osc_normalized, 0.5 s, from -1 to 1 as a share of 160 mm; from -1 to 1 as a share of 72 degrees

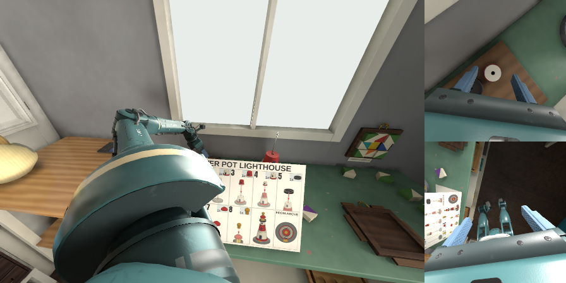R 403 -105 442, 0 0 -100, 0 -100 0, 110. L 303 728 92, 45 4 -89, 11 -99 1, 73. Base. Head 65 31. Camera 67 82 582, 36 78 -52, 91 -42 0

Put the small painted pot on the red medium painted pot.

[0.000, 0.000, 0.000, 0.000, 0.000, 0.000, -1.00, 0.036, 0.016, -0.282, -0.003, -0.006, 0.001, -0.33, 0.000, 0.000, 0.000, 0.000, 0.000]
